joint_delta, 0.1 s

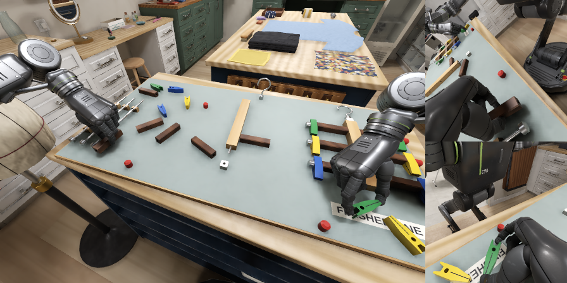R joints 88 55 -70 97 134 -111 -47, 346 -255 49, -49 -21 -84, -39 92 0, 41, tips 15 6 125, 15 79 125, 6 45 63, -11 43 56, -22 42 51. L joints 115 65 -101 79 133 -95 -89, 462 363 48, 0 0 -100, 28 96 0, 6, tips 15 -32 124, 16 -61 125, 6 -44 65, -10 -41 57, -21 -41 52. Torso joints 187. Base. Camera 158 13 390, 69 11 -72, 14 -99 -2

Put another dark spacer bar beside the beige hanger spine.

R519481531507482497443485t501519499i502482497m500500500r500500500l500500500 L521506504531501546597494t502482494i503515494m500500498r500500499l500499499 B500500500
